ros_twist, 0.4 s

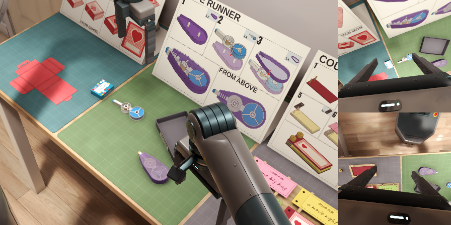R 471 -228 153, 0 0 -100, 0 100 0, 128. L 631 256 175, -1 0 -100, 0 -100 0, 128. Base. Camera 118 -561 999, 40 51 -76, 80 -60 2

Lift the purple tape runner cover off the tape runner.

right_twist: {linear: {x: -0.002, y: 0.001, z: 0.001}, angular: {x: 0.00, y: 0.00, z: 0.00}}
right_gripper: {position: 0.128}
left_twist: {linear: {x: -0.001, y: 0.000, z: 0.000}, angular: {x: 0.00, y: 0.00, z: 0.00}}
left_gripper: {position: 0.128}
cmd_vel: {linear: {x: -0.047, y: -0.061}, angular: {z: 0.428}}
